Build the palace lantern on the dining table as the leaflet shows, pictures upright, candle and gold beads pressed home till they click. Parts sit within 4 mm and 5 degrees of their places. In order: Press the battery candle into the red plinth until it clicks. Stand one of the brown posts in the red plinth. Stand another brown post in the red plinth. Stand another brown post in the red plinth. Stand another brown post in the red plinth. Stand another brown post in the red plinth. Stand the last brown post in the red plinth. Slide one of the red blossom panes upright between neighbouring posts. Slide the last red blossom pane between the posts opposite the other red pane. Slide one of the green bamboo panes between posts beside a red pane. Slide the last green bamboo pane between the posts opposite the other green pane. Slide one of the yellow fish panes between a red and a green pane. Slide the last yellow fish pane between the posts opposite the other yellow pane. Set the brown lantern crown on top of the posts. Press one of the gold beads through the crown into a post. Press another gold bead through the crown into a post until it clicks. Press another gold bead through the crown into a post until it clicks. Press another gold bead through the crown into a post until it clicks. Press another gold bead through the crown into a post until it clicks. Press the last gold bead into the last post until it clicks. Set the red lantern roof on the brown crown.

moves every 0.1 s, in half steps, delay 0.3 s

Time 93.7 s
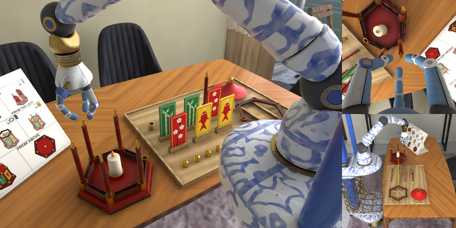C535 R439602399502600500412502548031t500477646i520512647m480512646e510511378

R582492571
R584498570
R584502570
R584506570
R584508572
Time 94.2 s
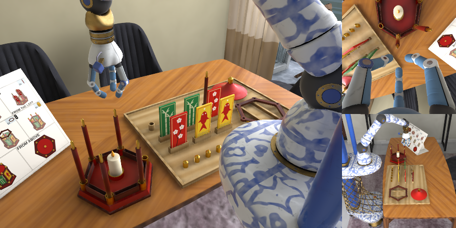C535 R461595417501600500412501548031t500476647i520512647m479512646e527498385

R584510572500500500500
R584510570
R582508571
R582508571
R584510572
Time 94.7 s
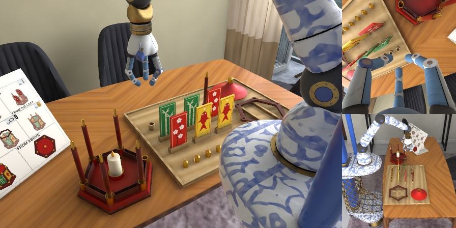C535 R484596436501600500412501548031t500476647i520512647m479512646e538493391

R584510572
R582510571
R582512571
R584514570
R584516570503498501500
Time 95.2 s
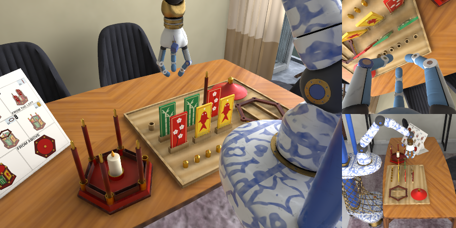C535 R506598455500600499412501548031t500476647i520512647m479512646e547494399

R579518570
R570522561
R558524550
R539524533
R523524517
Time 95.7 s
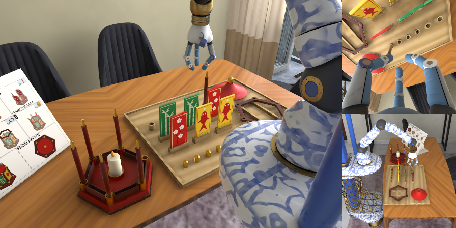C535 R526602472500600500412500547031t500476647i520512647m479512646e554497407

R509516507
hold
hold
hold
hold
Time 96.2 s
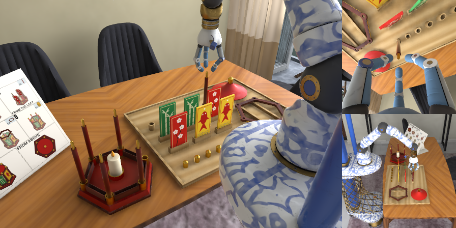C535 R534607478500600500412500547031t500476647i520512647m479512646e557501413

R500520500
R502540499
R502552499
R500556500500502500500
R500546500
R500534500
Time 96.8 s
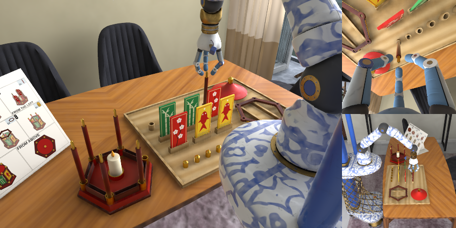C535 R534612478500600500412500547031t500476647i520512647m479512646e556503414

R500520500
hold
hold
hold
Rt500505500i495497500m505498500
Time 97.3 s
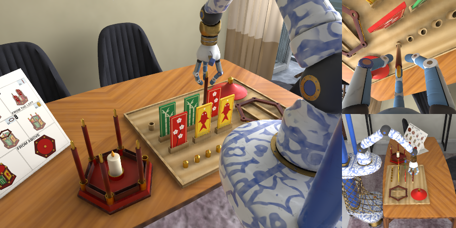C535 R534621478500600500412500548031t500476647i520512647m479512646e555508418

R500504500t500511500i490494500m509495500
Rt500509500i492496500
R502504499t500508497i489494495m510494495
Rt500502500i498499500m501499500
R500500500t500503499i496498499m503498499
Rt500512494i485491491m515492492
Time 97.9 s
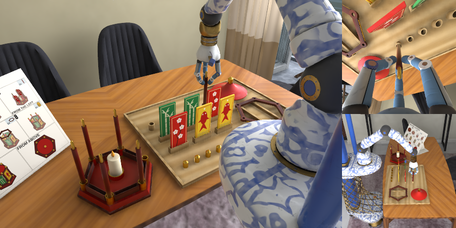C535 R534621478500600500412500548013t500486647i512507647m487508647e555508418

R500500500t500521488i474485481m526485481
R500500500t500521487i474485479m527485479
R500498500t500519488i476486481m525486481
R500488500t500518489i477487483m523487483
R500478500t500517490i478487484m523487484
